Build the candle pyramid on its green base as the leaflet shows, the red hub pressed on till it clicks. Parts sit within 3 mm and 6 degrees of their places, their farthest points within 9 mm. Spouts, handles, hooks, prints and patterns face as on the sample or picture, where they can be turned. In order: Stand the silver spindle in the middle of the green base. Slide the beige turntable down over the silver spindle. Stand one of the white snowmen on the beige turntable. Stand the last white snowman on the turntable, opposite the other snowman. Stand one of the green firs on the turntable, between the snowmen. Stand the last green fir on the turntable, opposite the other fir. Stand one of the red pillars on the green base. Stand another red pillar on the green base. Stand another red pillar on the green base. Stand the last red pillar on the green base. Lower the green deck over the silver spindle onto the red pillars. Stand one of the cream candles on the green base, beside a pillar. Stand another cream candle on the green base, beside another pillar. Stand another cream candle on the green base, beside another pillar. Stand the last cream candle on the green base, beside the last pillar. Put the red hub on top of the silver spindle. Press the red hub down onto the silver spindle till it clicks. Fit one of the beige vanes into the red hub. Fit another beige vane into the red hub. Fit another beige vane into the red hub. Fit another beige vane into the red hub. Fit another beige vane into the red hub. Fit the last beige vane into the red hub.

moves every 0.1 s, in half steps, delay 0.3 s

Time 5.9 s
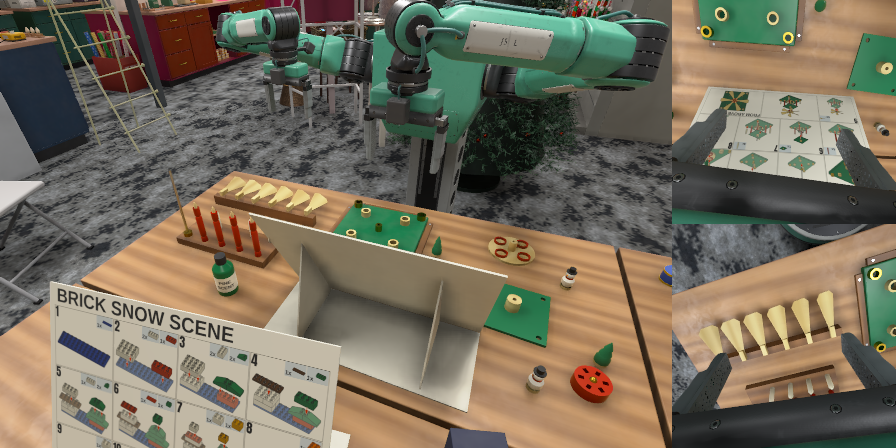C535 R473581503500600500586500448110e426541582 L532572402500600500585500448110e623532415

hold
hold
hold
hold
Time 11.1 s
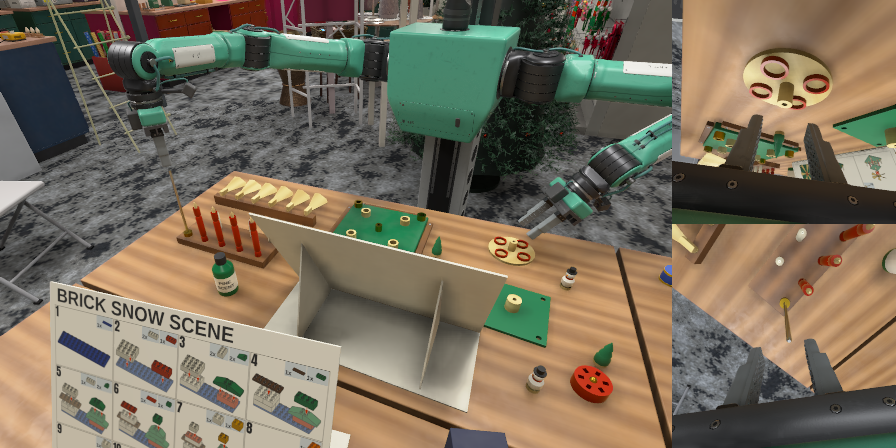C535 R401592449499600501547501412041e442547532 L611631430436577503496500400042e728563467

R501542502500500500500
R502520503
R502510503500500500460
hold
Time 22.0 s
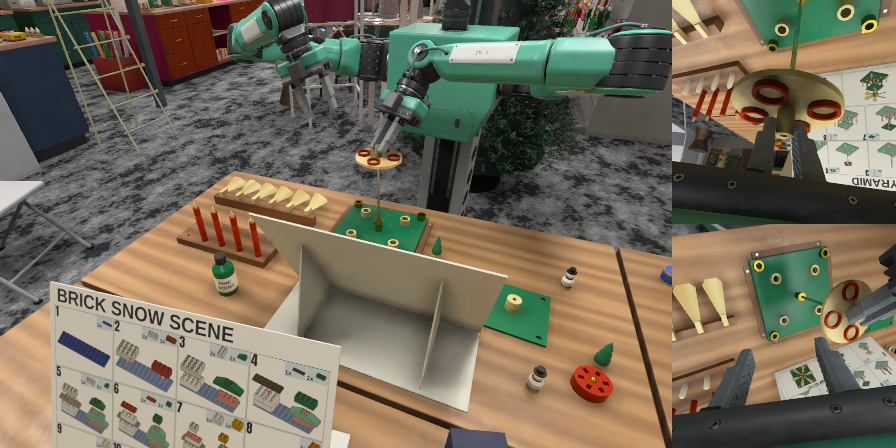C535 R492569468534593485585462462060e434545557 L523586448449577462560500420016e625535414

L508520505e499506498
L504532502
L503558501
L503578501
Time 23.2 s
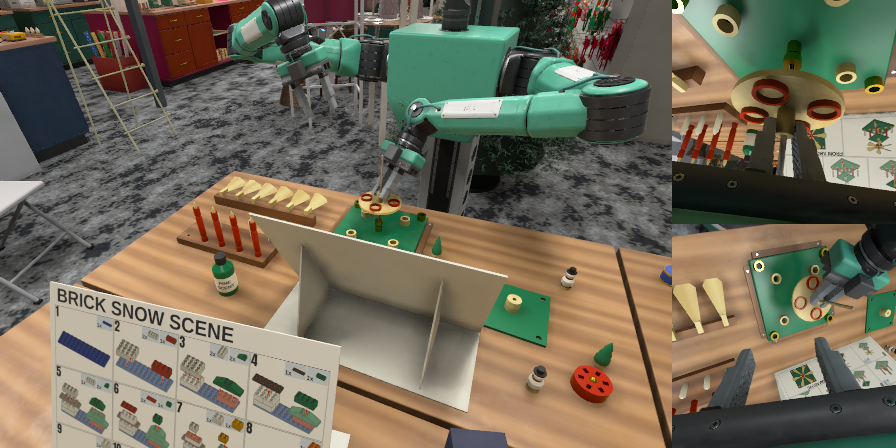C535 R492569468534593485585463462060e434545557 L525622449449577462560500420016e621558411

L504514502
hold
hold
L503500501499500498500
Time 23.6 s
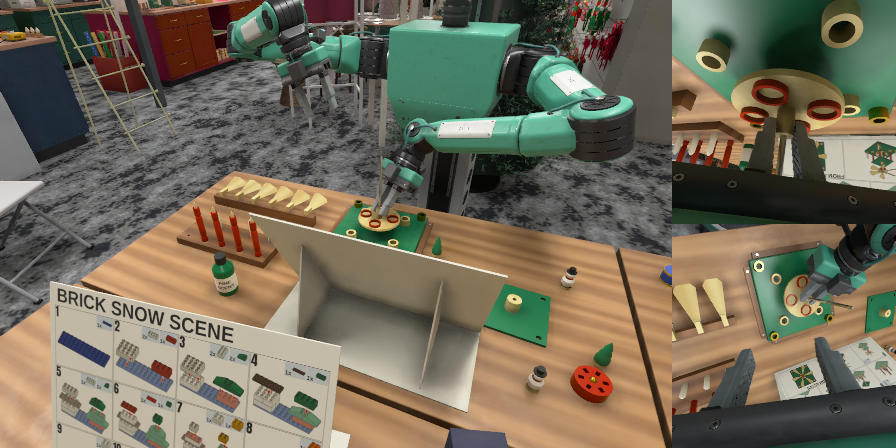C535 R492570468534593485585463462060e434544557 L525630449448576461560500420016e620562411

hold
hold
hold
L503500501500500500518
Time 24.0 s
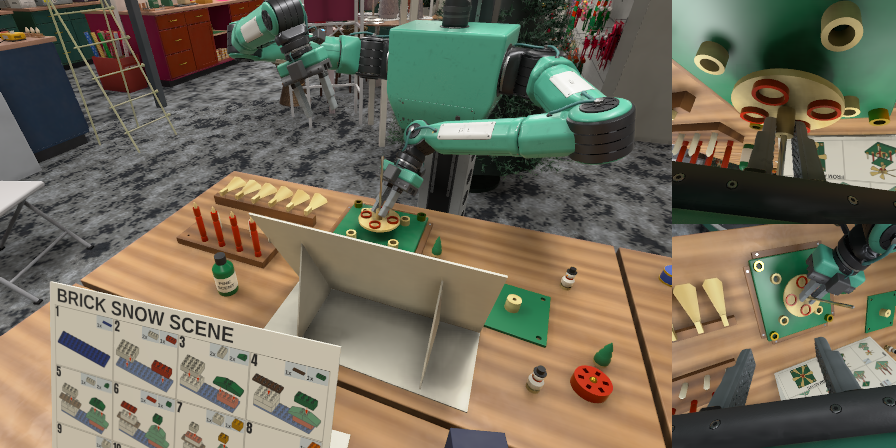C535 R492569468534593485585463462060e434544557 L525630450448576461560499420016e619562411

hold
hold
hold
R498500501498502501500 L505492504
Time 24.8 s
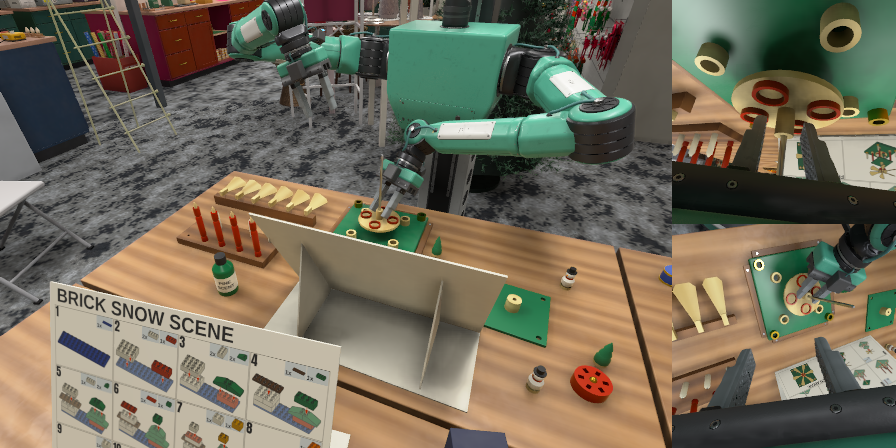C535 R490570468533593483584463460060e434544558 L527628451448576461560499420034e620561411

R393554460501560521500 L576492455507512488500
R389558458504562521500 L588510431509516485500
R387558459506564520500e504502481 L599514421508516487500e661482517
R386558460508566519500e505500468 L604510425508512490516e661484531
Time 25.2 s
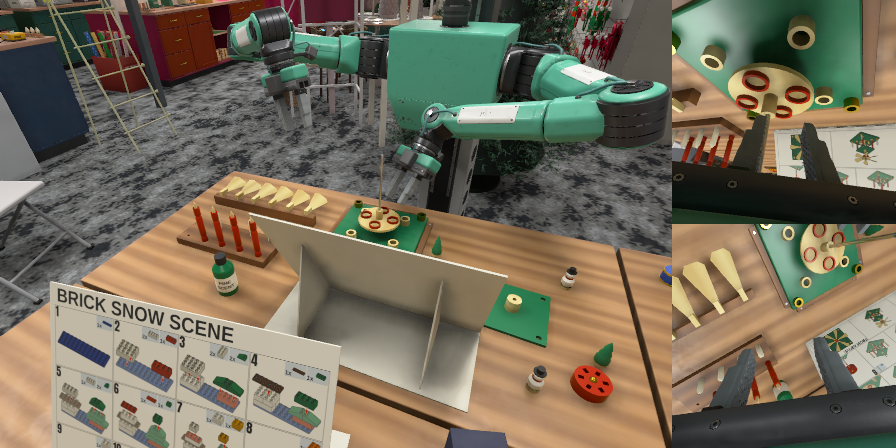C535 R475578462519595477572470437047e433545560 L537621450449579465556499417034e629555410

R385556463510566520500e508502454 L609506434505508492500e657494543
R384558465512564518500e512506442 L612504437503506493500e648502554
R388560468514564517500 L616500439502504496500e645506568
R393560467514562515500 L617498441501502497500
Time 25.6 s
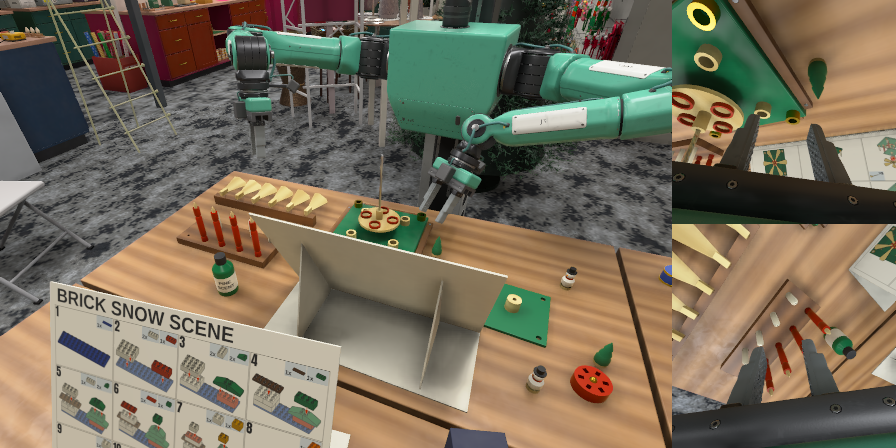C535 R447592452492598481532484407036e434546554 L561624432454585475547500412050e671552416

R406552473514554510500 L617496445501502497500
R422546479513544508500 L617496448
R444534484507530507500 L618494450
R465526490503518505500 L620496450
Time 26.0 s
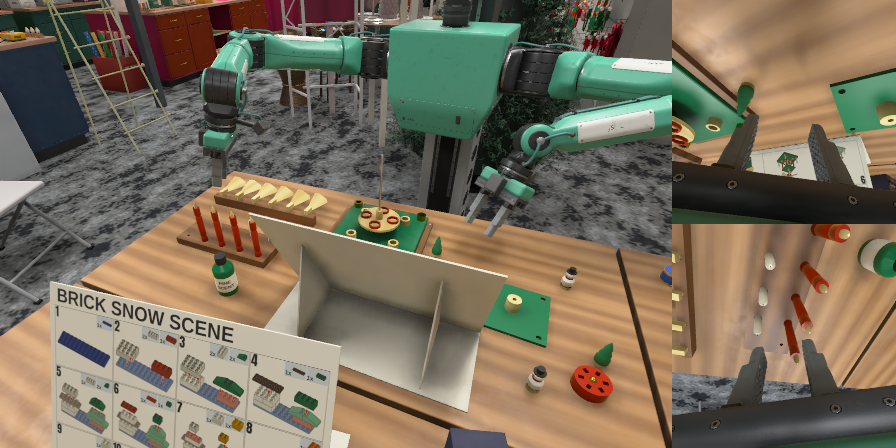C535 R427604446479598496495495400036e437547543 L582624421455586477545500411050e694553428

R483512496501508502500 L620500453
R496502501 L616504455e558540593
L606512462e541540578
L589516471e530528561
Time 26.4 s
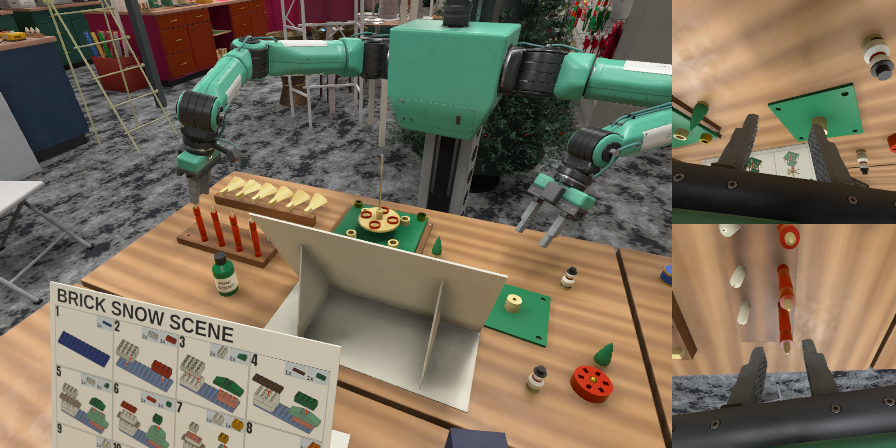C535 R417611443476597506475500403036e441551533 L607623410455586477545500411050e717561450

L562518481e518512538
L538516492
L516510499
hold
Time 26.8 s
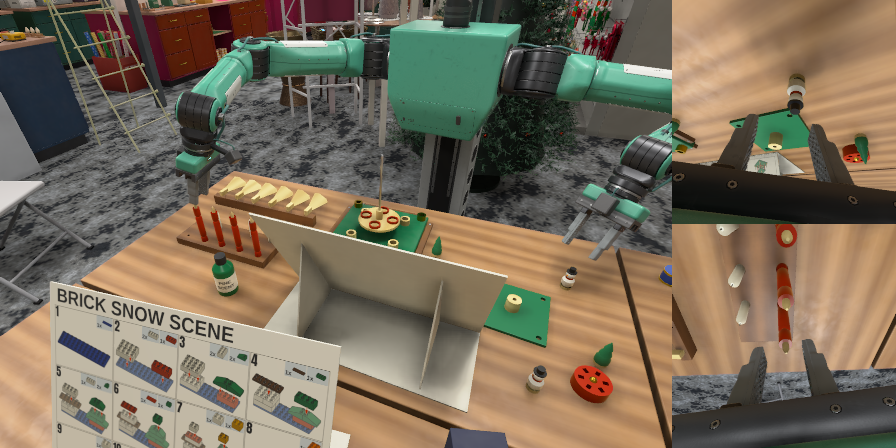C535 R417611442476597506475500403036e441552532 L630627401455586477545500411050e729570470

hold
hold
hold
hold
R498498504 L498496504
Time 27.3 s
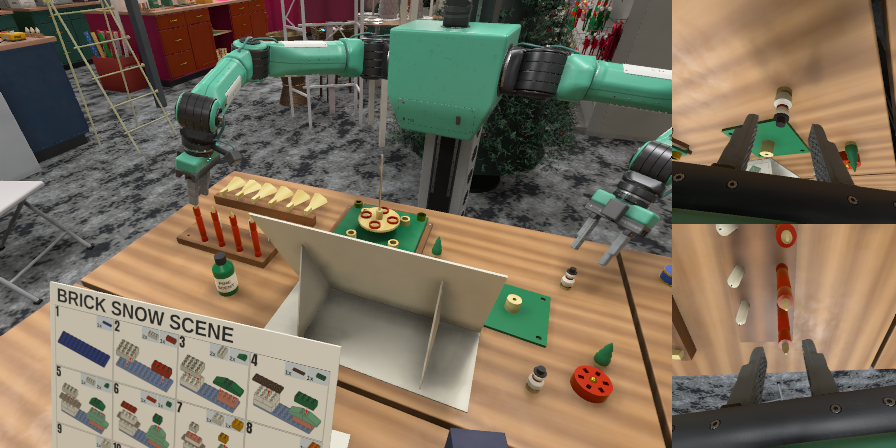C535 R417611442476597506475500403036e441552532 L632628401455587477545499411050e729570471

hold
R498498504
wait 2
L491498501500478500500
L483498499500456500500
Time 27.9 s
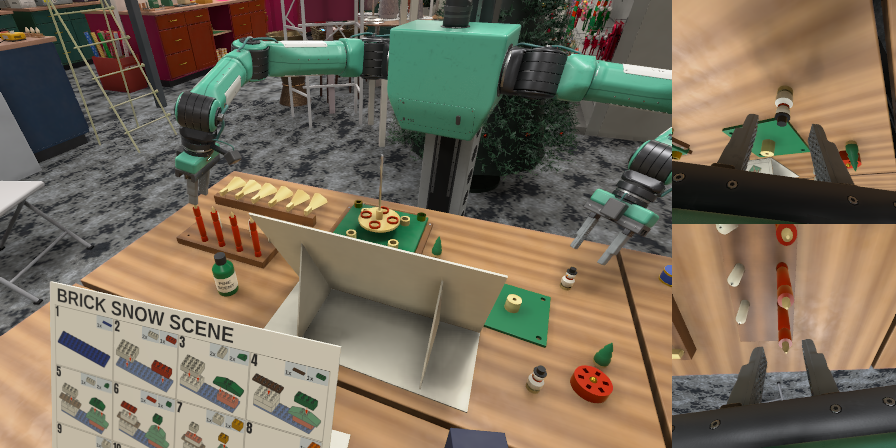C535 R416611443476597506475500403036e441552532 L631628401455587477545499411050e729570471

L480498499500438500500
L480498499500426500500
L480498499500420500500
L482496498498416501500
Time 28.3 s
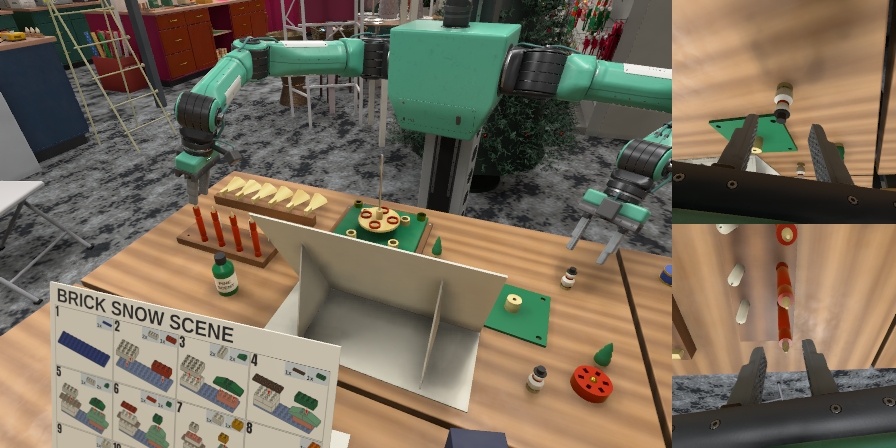C535 R416611443476597506475500403036e441552532 L629628401461587469562500422050e729569469

L483496499498410501500
L481498503500406500500
L480498506500402500500
L482498509500404500500
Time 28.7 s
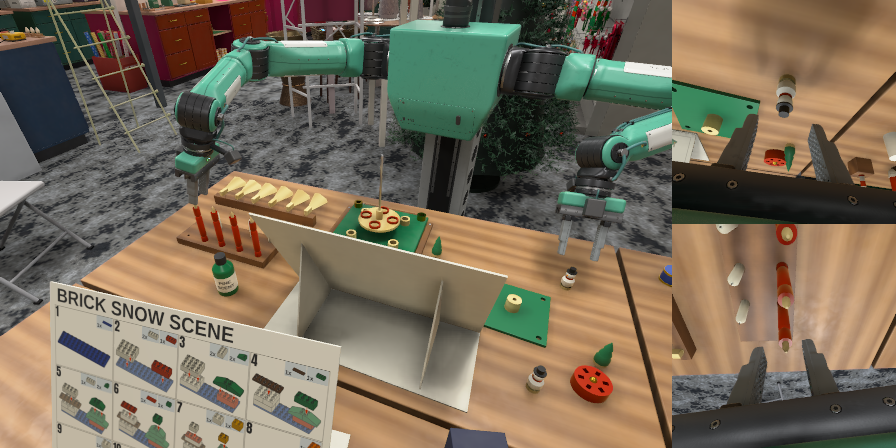C535 R416611443476597506475500403036e441552532 L625628400485586452595500470050e722564457

L485498514498414501500e406476418
L490498518498436501500e431480445
L495498518500460500500
L498498511500480500500
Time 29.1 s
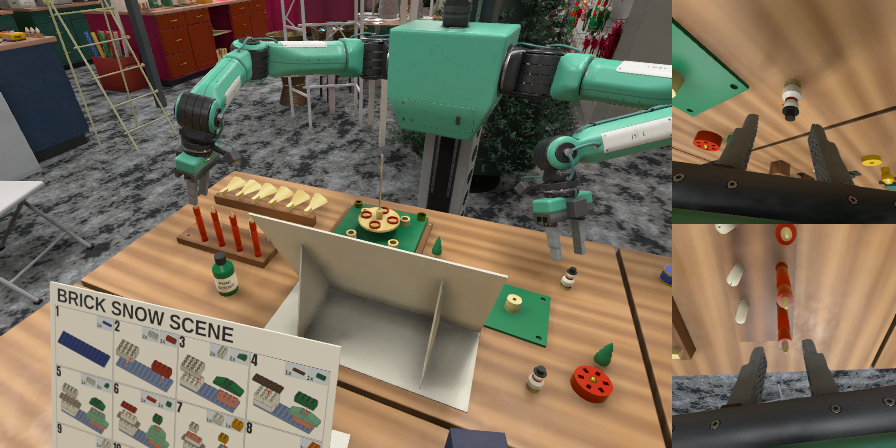C535 R416611442476597506475500403036e441552532 L621628402522587455590500544050e699557431

hold
hold
hold
hold
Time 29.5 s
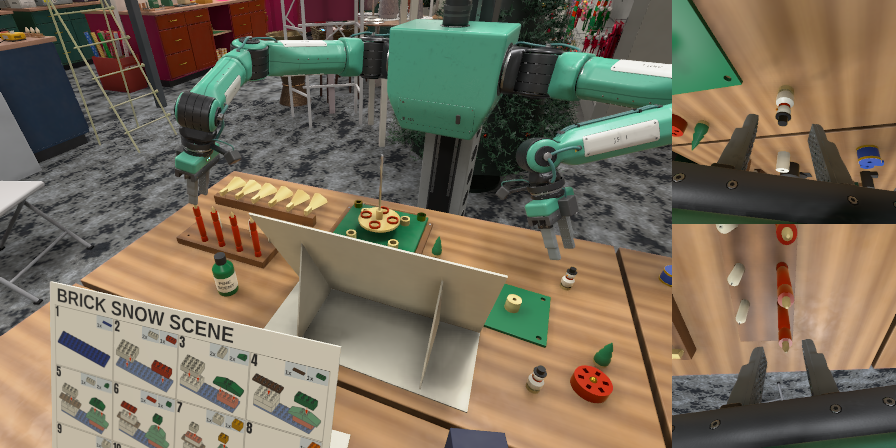C535 R416611443476597506475500403036e441551532 L620628404530586460580500560050e693555427

L501498502
L504500502
hold
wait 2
L502488496500524500500
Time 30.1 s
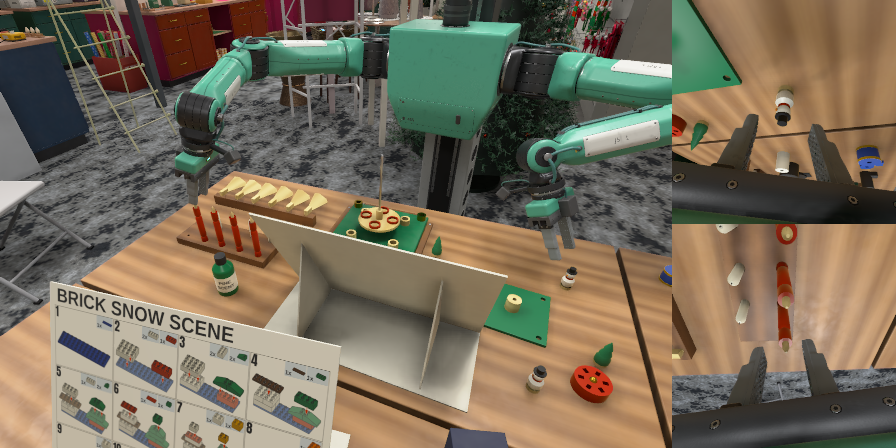C535 R416611443476597506475500403036e441551532 L620629404530586460580500560050e694556427

L505480490500550500500
L508482483501578502500
L507488481501596502500
L507492481498602501500
L506496484498600501500
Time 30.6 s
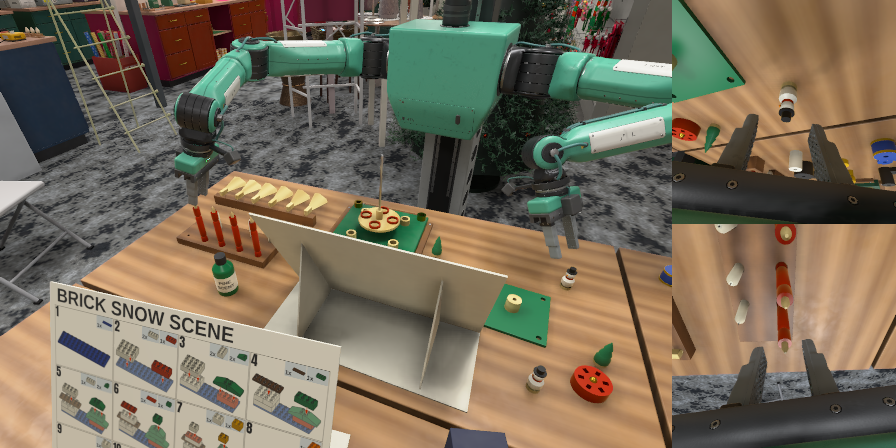C535 R416611443476597506475500403036e441551532 L621626402519587454592500539050e704557435

L506500487500594500500
L506502491500588500500e540524565
L507502493498586501500e528524551
L508502495498584501500
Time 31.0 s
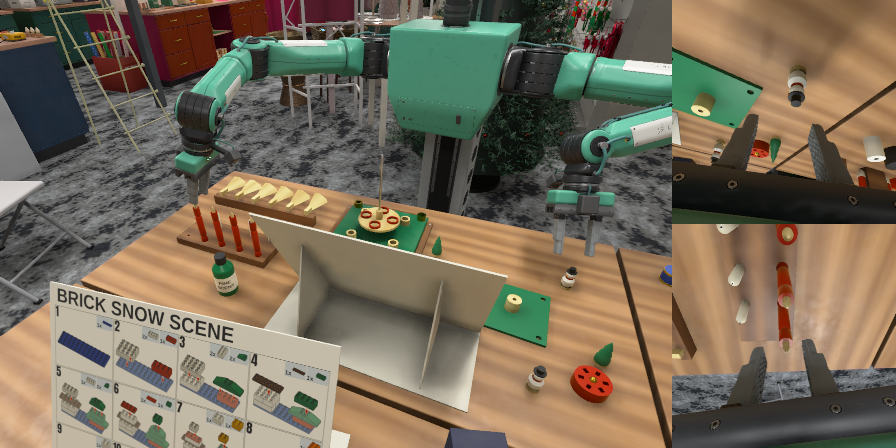C535 R416611443476597506475500403036e441551532 L622625398483587453595501468050e720562454

L510502493497584499500
L511504495499584498500
L512504497500586500500
L513504498500590500500
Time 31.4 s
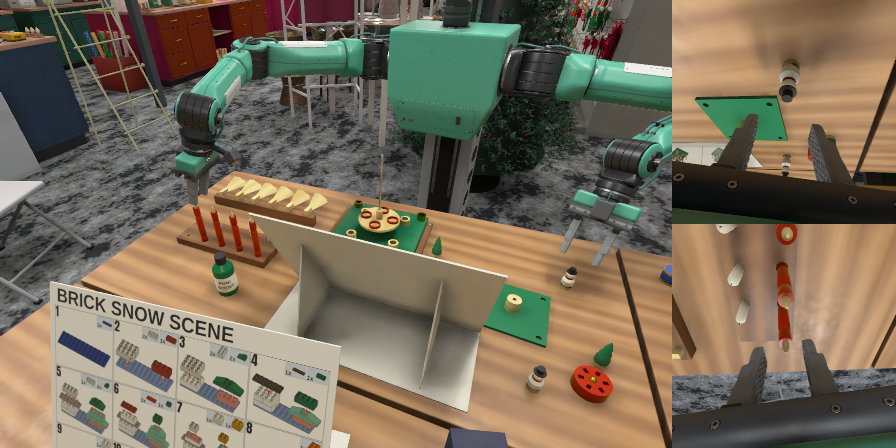C535 R416611443476597506475500403036e441552532 L624626396459586471558501419050e725566462

L516504499498596501500
L518502498498598501500
L518502498500584500500
L512502500500562500500
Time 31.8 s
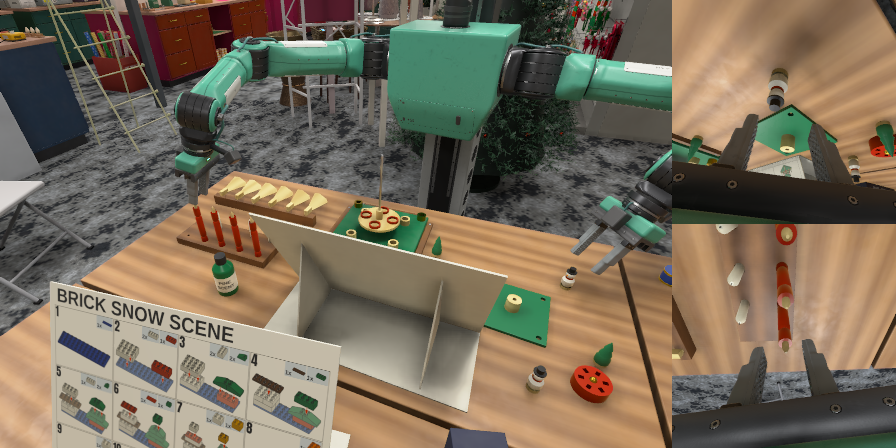C535 R416611443476597506475500403036e441552532 L627628395450587501498500400050e721564456

L502516506498534501500
L489534512
R499498503 L479550519499502498500e481494479
L473560520e478494474
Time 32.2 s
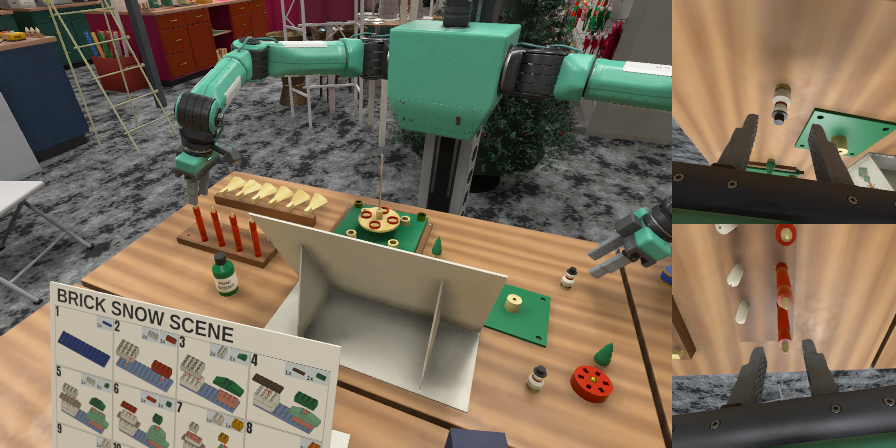C535 R416611442476597506475500403036e441552532 L630629394456586526450500414050e716561448

Re505500492 L476552518e480496477
L483538514500498500460
L490516507498500501460
L499506506500500500463
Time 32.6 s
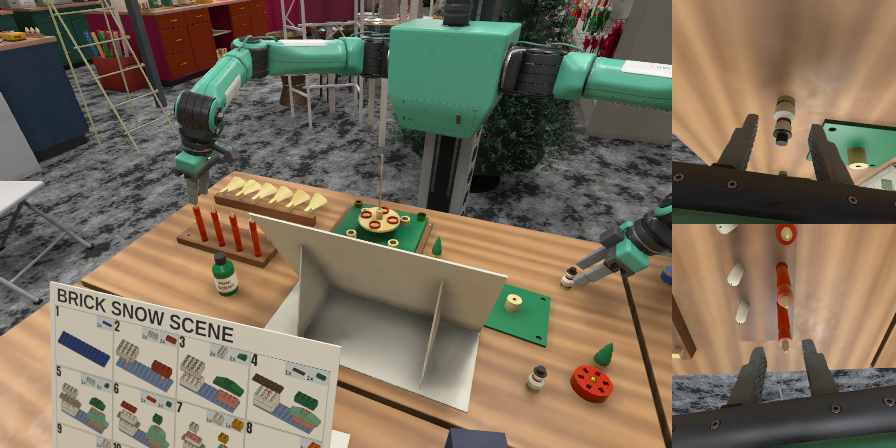C535 R416611442476597506475500403036e441551532 L626639397458586528445500417050e713560444

L501500504
L499498503
L499488503
L498472504
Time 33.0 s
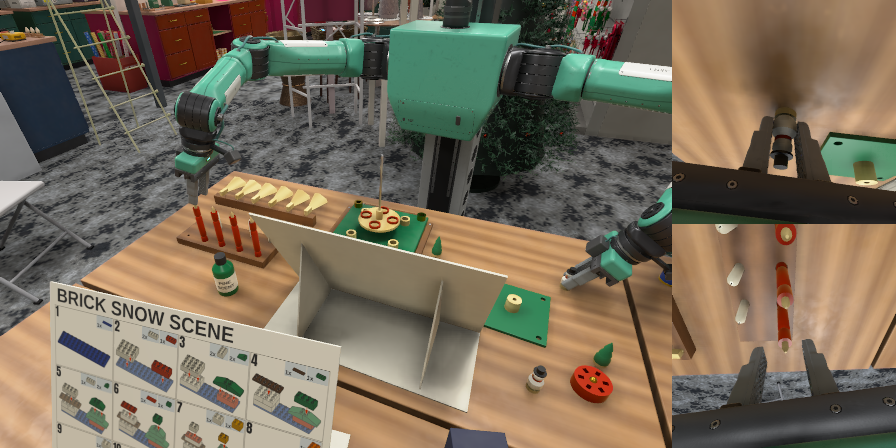C535 R416611443476597506475500403036e441551532 L624644398458586527445500416021e711561442

L481454508500510500500
L458442513498522501500
L425444520500538500500
L399454528500552500500
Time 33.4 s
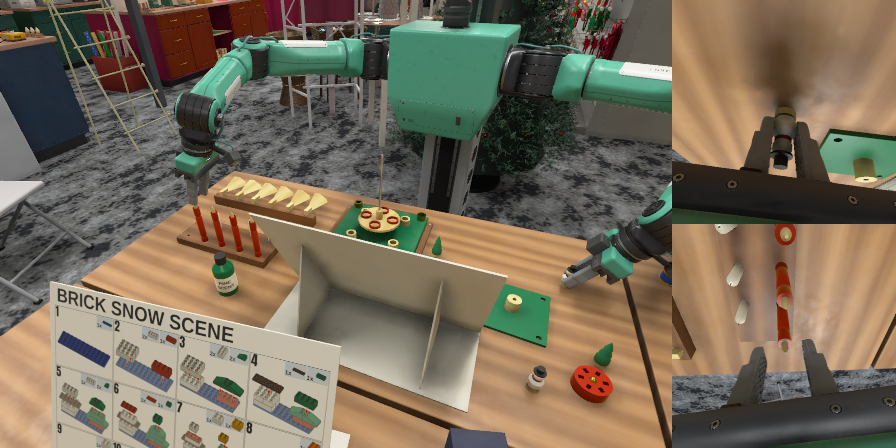C535 R416611442476597506475500403036e441551532 L624642398458586528445500416020e711561442

L385466536500558500500e392464415
L384472542500558500500
L386474545500558500500
L387478547500558500500e370482436
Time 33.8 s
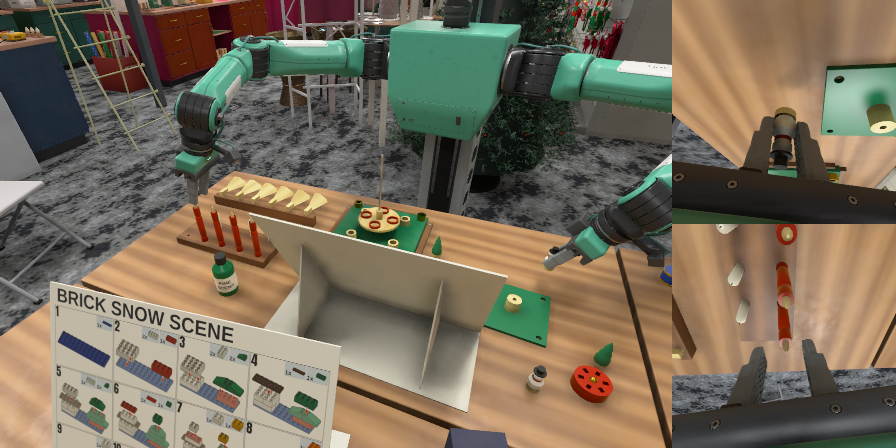C535 R416611443476597506475500403036e441551532 L610631402466586537425500433021e702557433

L387480547498556501500e361484445
L387480547498556501500e356486455
L388482549500558500500e351492466
L388480549500558500500e347492478
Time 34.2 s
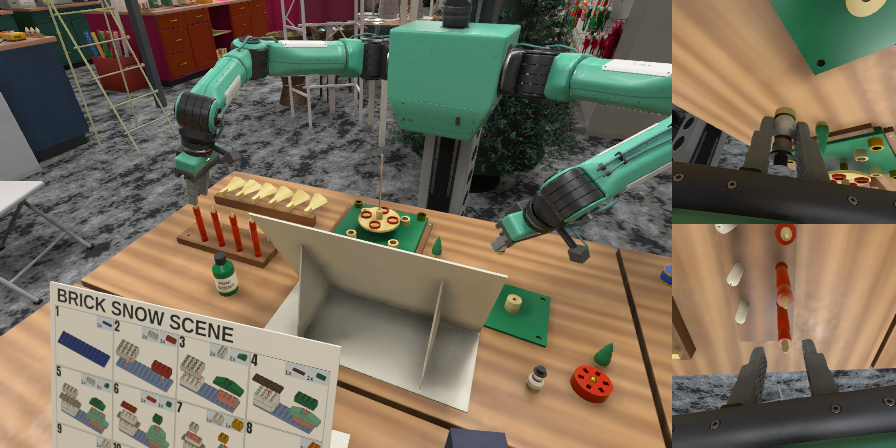C535 R416611442476597506475500403036e441551532 L582626412488587549403500476021e669550415

L390482548500556500500e348496489
L389484546500556500500e344502502
L390486548499558503500e340502514
L392488551499560503500e345504527
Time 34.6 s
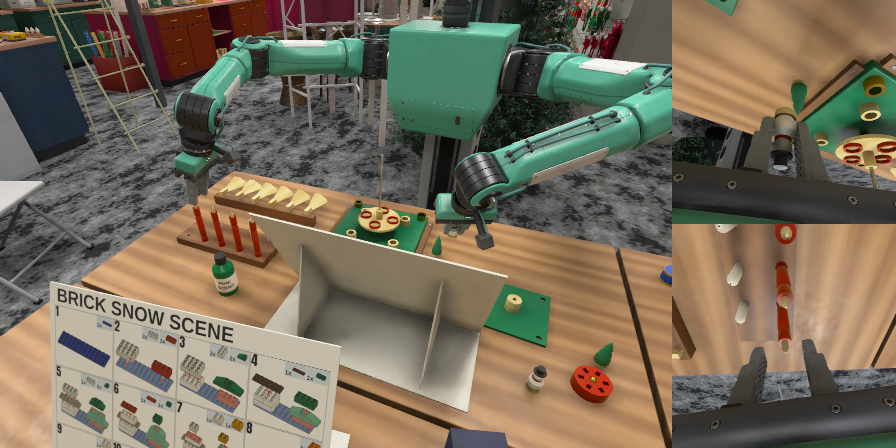C535 R416611443476597506475500403036e441551532 L558622422510587549402500518021e638548410

L396490556498564501500e347506540
L400496563500566500500e346512553
L416508569500568500500e368516557
L435518573498566501500e387520557
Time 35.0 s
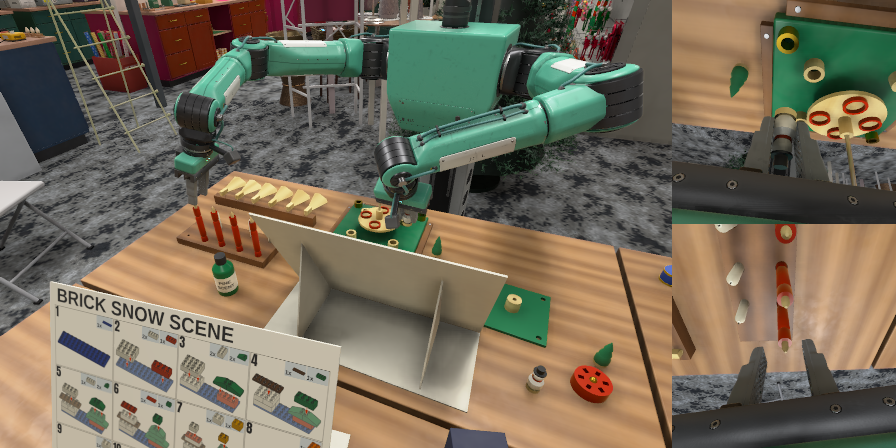C535 R416611443476597506475500403036e441551532 L535619432529587540419500559020e605548415

L465524568498556501500e426514544
L492528558500542500500e456510528
L511522538501524502500
L512516523501512502500
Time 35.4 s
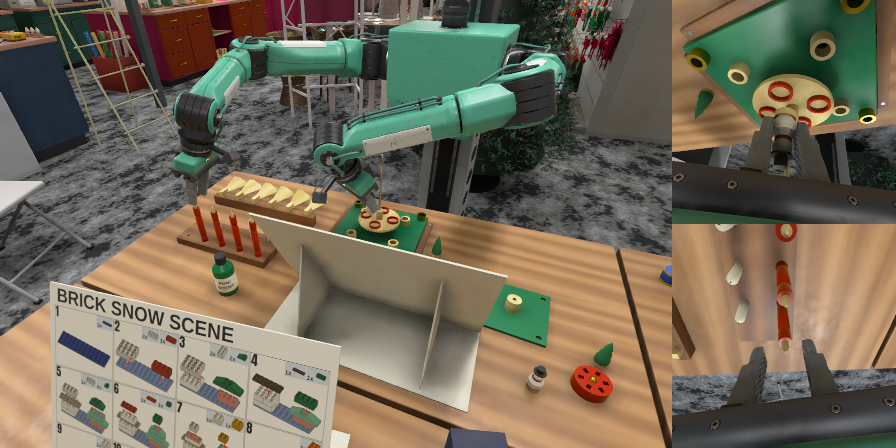C535 R416611443476597506475500403036e441551532 L519621445544586524452501587021e585550424

L508506509
hold
hold
hold
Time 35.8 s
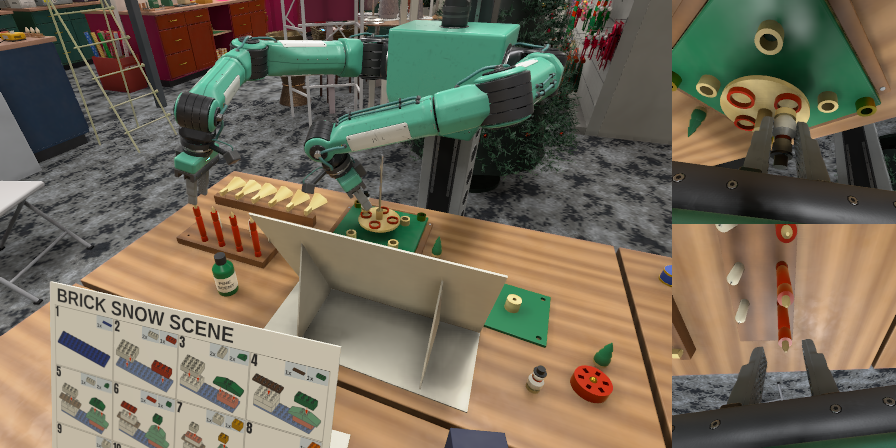C535 R416611443476597506475500403036e441551532 L519627454548587514472500596021e580552428

hold
L504498499
L504498499
L504498499
hold
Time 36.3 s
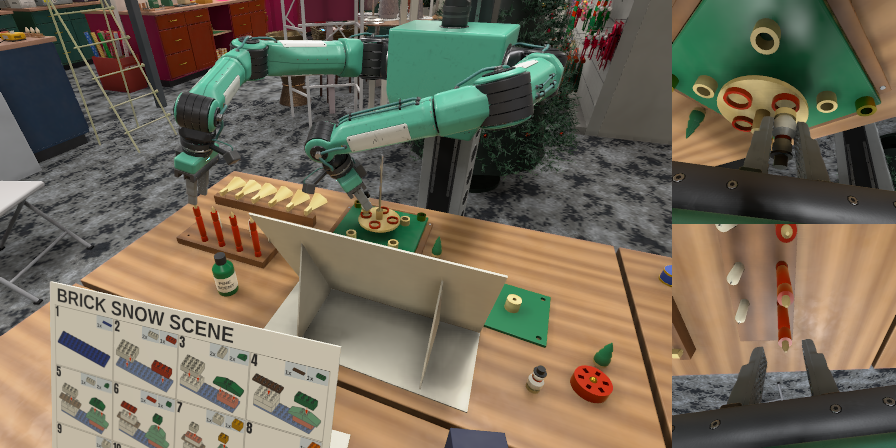C535 R416611443476597506475500403036e441551532 L519627454548587514472500596021e580552428

hold
L503502501
L503508501498500501500
L503510501
L503510501
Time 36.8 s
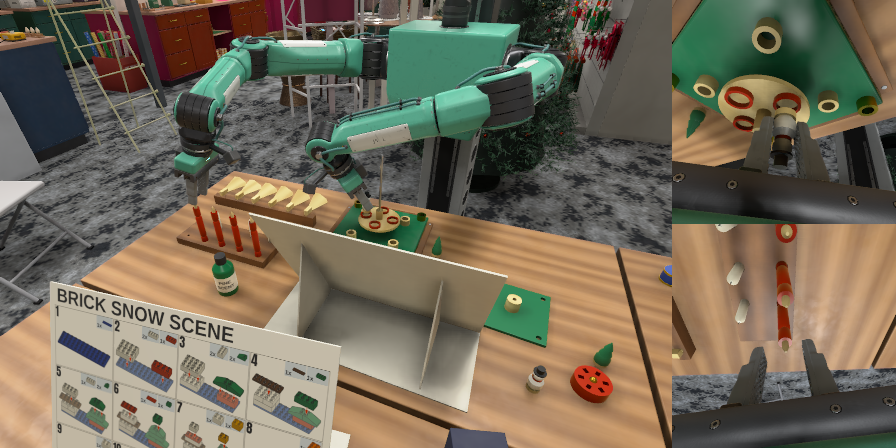C535 R416611443476597506475500403036e441551532 L519627454548587514472500596021e580552427

L503510501
L501510502
L503508501
hold
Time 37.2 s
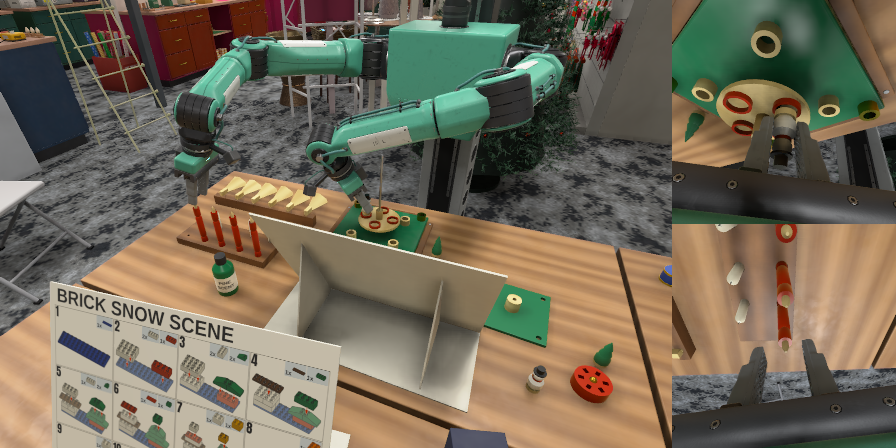C535 R416611443476597506475500403036e441551532 L519629454548587513472501596021e580553427

hold
hold
L503498501501500502512
hold
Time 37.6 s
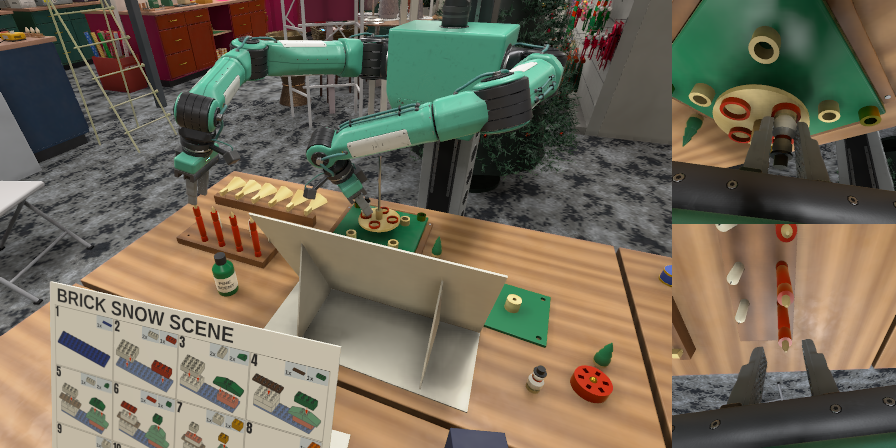C535 R416611443476597506475500403036e441551532 L519630454548587513472501596021e580554427

L503498501500500500500
hold
L501496502
L494484499
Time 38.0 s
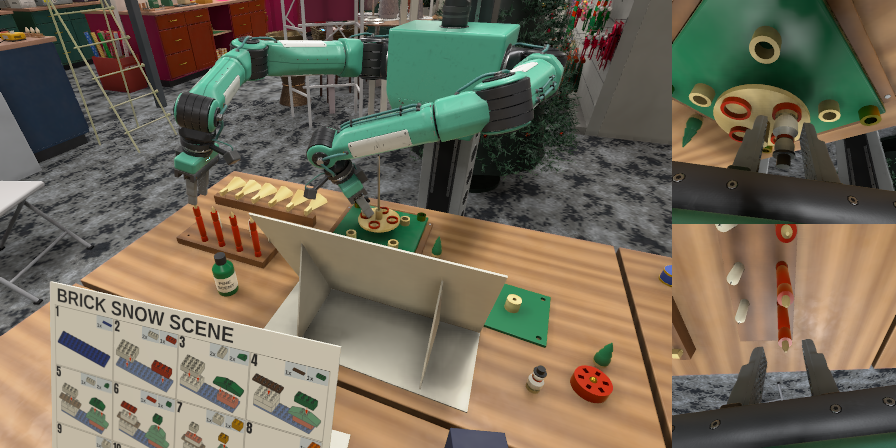C535 R416611443476597506475500403036e441551532 L519630454547587514472500596033e580554427

L485470495
L477454494e479482516
L475446490500498500500e482478516
L486446478500482500500e498480504
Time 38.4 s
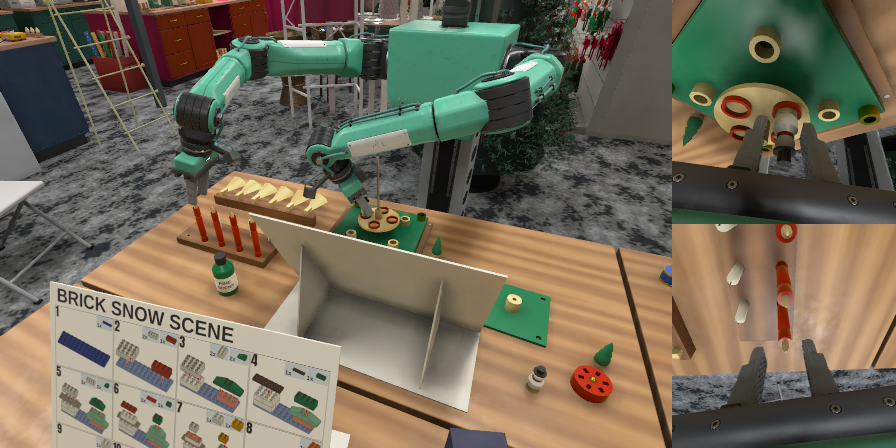C535 R416611443476597506475500403036e441551532 L518629454547587514472500596033e580554428

L508454464500462500500e527488483
L535462444498436501500e570488457
L553472432499416503500e596492442
L564478423501404502500e623492439
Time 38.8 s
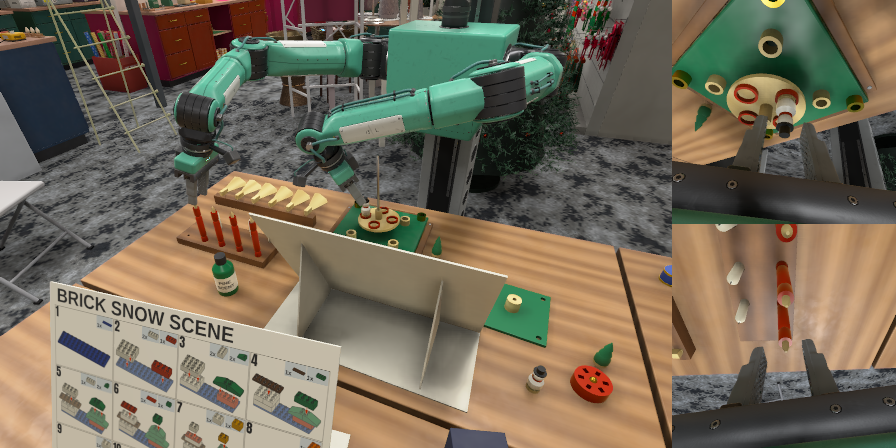C535 R415611443476597506475500403036e441551532 L514618450546587518463500593033e580548428

L567486420502400499500e630496447
L567494416500400500500e634498456
L565500413500402500517e636504467
L565504410500404500500e633506478
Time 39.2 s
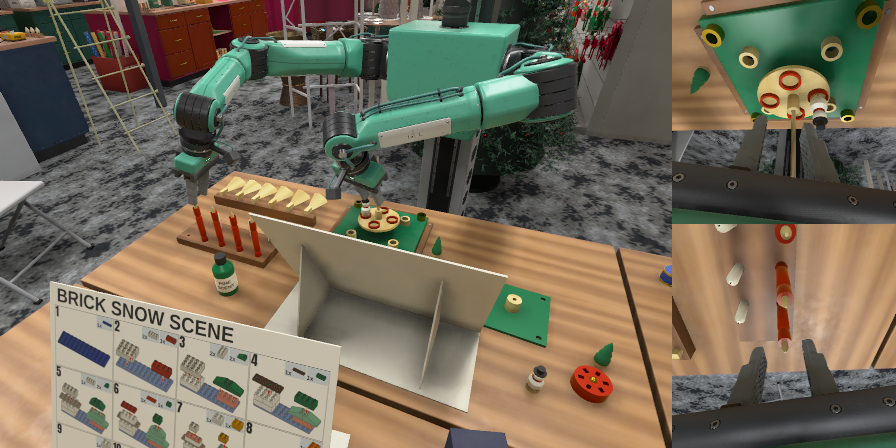C535 R416611442476597506475500403036e441551532 L523613437530587538421500562033e598546419

L567508409500404500500e628504488
L568510406500404500500e623498499
L565512403500406500500e614498507
L566514400500406500500e603502512
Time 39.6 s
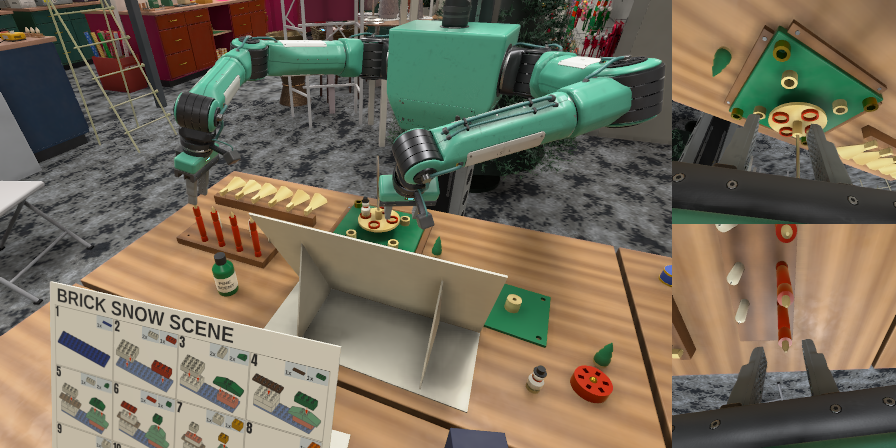C535 R416611443476597506475500403036e441551532 L536613419497587549400500493050e628545411

L568516399500406500500e595498517
L569518398500406500500e581498519
L570520395500406500500e568494520
L573522395500406500500e556506516
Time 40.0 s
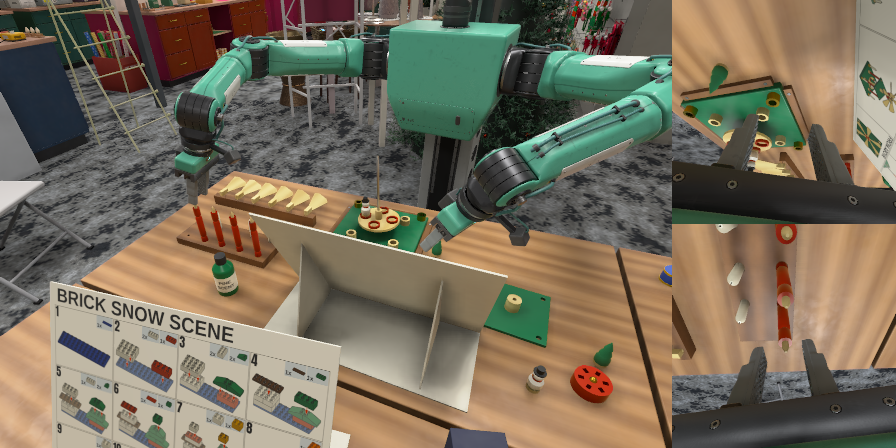C535 R416611443476597506475500403036e441551532 L550616398465587535428500430050e654545412

L574520394500408500500e550516515
L574522394500408500500e538522511
L573522395499408498500e523522506
L563520406499418498500e507520500
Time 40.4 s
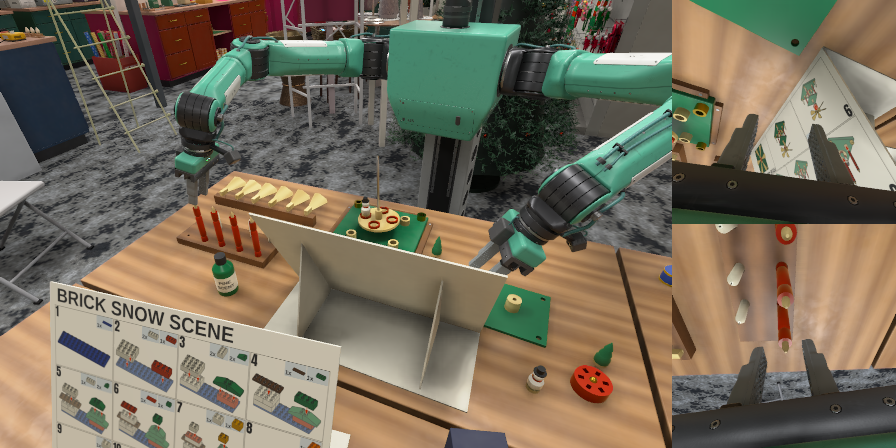C535 R416611443476597506475500403036e441551532 L567621372450587501498500400050e673545417

L553520420497430499500e495514496
L536518441498450501500e483506492
L519512464500468500500
L508504483499484498500
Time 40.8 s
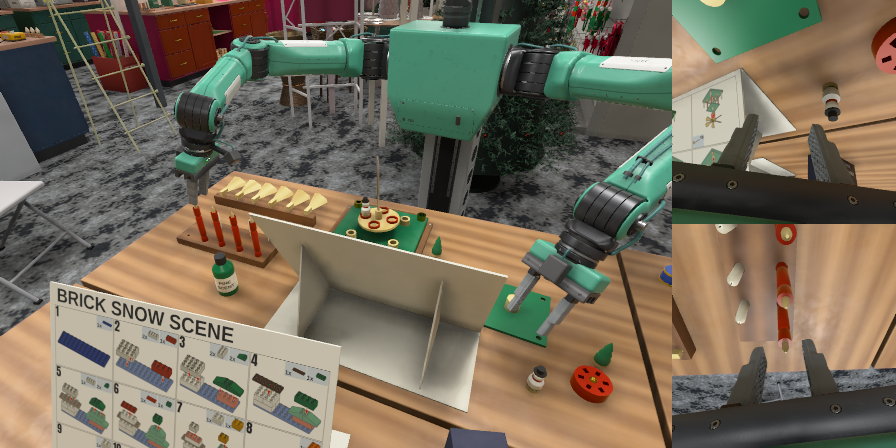C535 R416611442476597506475500403036e441551532 L581626351458587472557500418050e677549418

hold
hold
L499498503
hold
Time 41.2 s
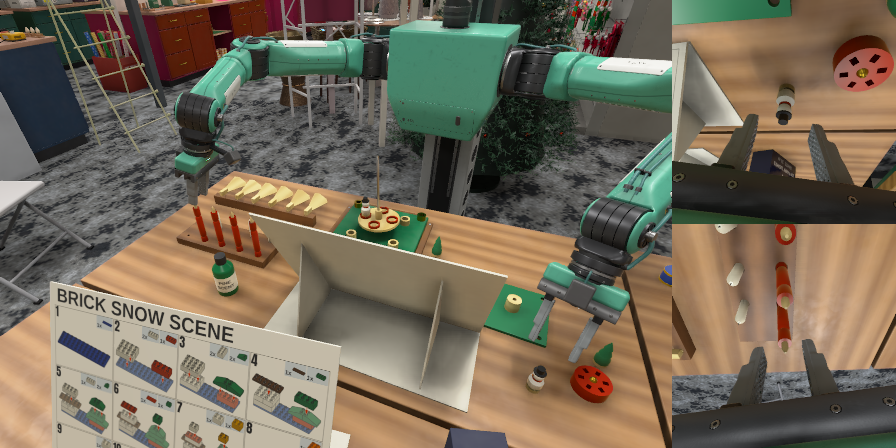C535 R416611442476597506475500403036e441551532 L585628344465586464572500431050e675549418

hold
L499498503
L498498504
hold
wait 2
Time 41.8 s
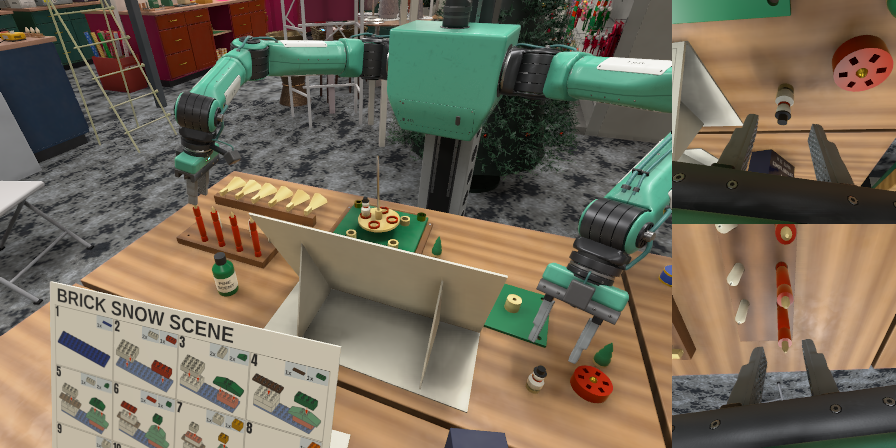C535 R416611443476597506475500403036e441551532 L585628344465586463572500431050e674549417

L495518496
L489540490
L483556485
L480558480
L482548483500500500500e457524485
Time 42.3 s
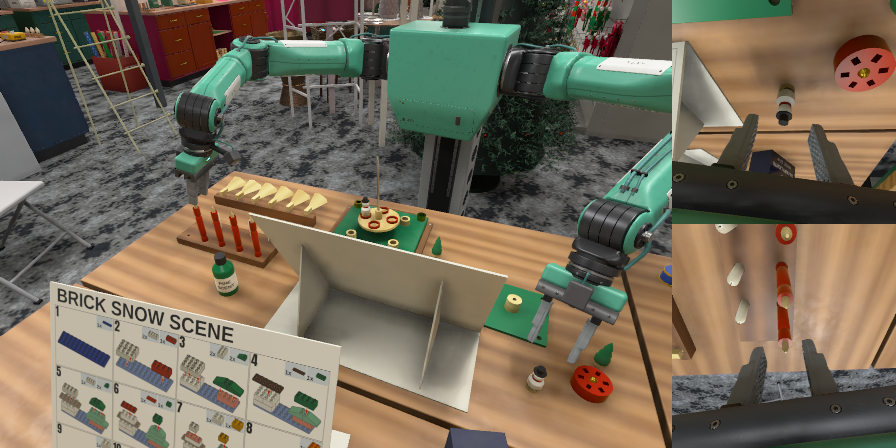C535 R416611443476597506475500403036e441551532 L584630343465586463572500431050e673550417

L489532490500500500460
L495512496500500500460
L498502501500500500463
hold
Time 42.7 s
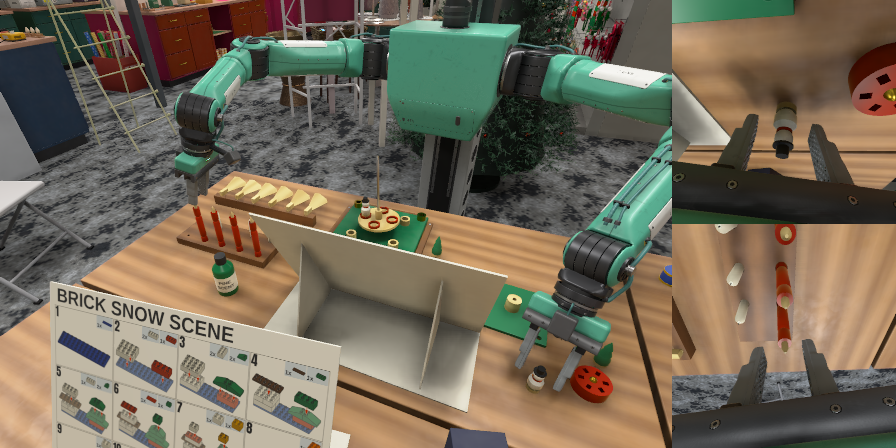C535 R416611442476597506475500403036e441551532 L581642339465587464572500431050e666555414

L501496502
L501484502
L501468504500502500500
L495450525500512500500
